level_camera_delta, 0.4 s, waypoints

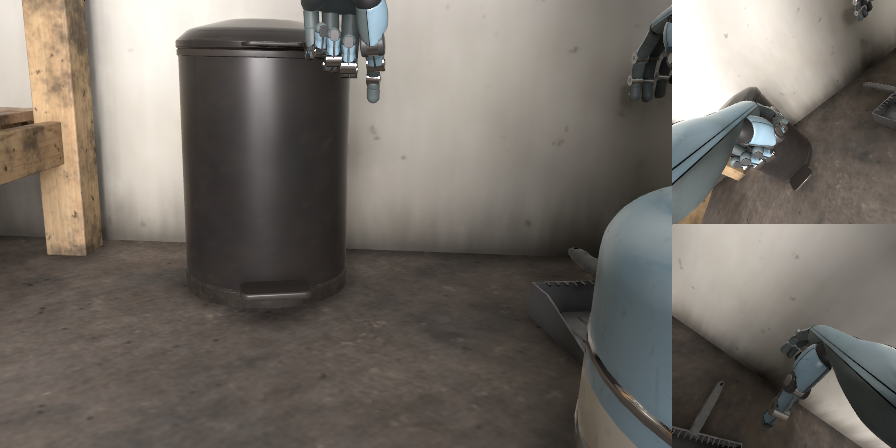R 446 35 871, 0 100 0, 6 0 100, 108, tips 16 23 126, 25 155 127, 7 155 127, -11 156 122, -28 156 103. L 25 33 670, 0 100 -1, -6 -1 -100, 0, tips 35 -119 86, 32 -167 127, 6 -62 69, -9 -58 63, -21 -58 58. Camera 336, 1 25 97, 100 -2 0

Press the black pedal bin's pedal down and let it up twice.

R500527501500500500500 L500527501500500500500t500500500i500500500m500500500r499500500l500500498
